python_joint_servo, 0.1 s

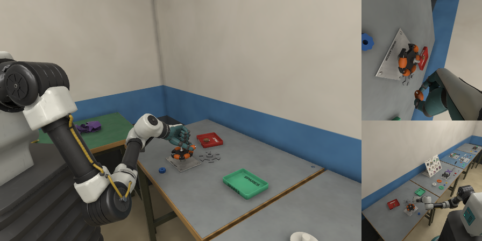R joints -8 20 116 -22 -68 -19, 401 -436 111, 7 -79 -61, 98 16 -10, 7, tips 16 31 124, 15 63 125, 6 44 64, -10 43 57, -22 41 52. Torso joints 433. Base. Camera -394 -622 526, 91 25 -34, 23 -97 -9
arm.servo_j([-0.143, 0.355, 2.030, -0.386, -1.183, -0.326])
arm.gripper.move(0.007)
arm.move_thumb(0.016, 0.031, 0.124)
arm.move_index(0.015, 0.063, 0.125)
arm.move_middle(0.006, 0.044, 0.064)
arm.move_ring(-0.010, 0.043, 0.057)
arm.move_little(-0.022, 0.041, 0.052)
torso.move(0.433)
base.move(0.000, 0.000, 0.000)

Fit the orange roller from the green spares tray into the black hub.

arm.servo_j([-0.030, 0.278, 2.036, -0.257, -1.360, -0.714])
arm.gripper.move(0.000)
arm.move_thumb(0.016, 0.038, 0.122)
arm.move_index(0.016, 0.056, 0.124)
arm.move_middle(0.006, 0.044, 0.065)
arm.move_ring(-0.010, 0.042, 0.058)
